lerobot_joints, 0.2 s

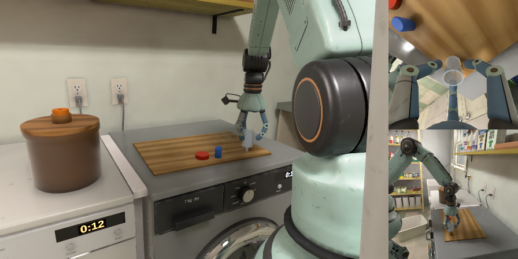R joints 53 33 99 9 43 43, 295 -413 69, 0 0 -100, -22 -98 0, 49, tips 0 -33 146, 28 16 146, -28 16 146. Torso joints 279. Base. Camera -49 359 328, 58 -77 -28, -79 -61 2
{"j1.pos": 53.0, "j2.pos": 33.0, "j3.pos": 99.4, "j4.pos": 8.9, "j5.pos": 43.3, "j6.pos": 43.3, "grip.pos": 35, "thumb_x.pos": 0.0, "thumb_y.pos": -32.5, "thumb_z.pos": 146.2, "index_x.pos": 28.4, "index_y.pos": 16.4, "index_z.pos": 146.4, "middle_x.pos": -28.4, "middle_y.pos": 16.1, "middle_z.pos": 146.3, "t1.pos": 278.5, "forward.pos": 0.0, "left.pos": 0.0, "turn_left.pos": 0.0}

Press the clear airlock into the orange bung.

{"j1.pos": 52.9, "j2.pos": 34.2, "j3.pos": 99.8, "j4.pos": 9.2, "j5.pos": 41.6, "j6.pos": 43.0, "grip.pos": 35, "thumb_x.pos": 0.0, "thumb_y.pos": -32.3, "thumb_z.pos": 146.3, "index_x.pos": 28.2, "index_y.pos": 15.9, "index_z.pos": 146.6, "middle_x.pos": -28.0, "middle_y.pos": 16.2, "middle_z.pos": 146.3, "t1.pos": 278.6, "forward.pos": 0.0, "left.pos": 0.1, "turn_left.pos": 0.0}
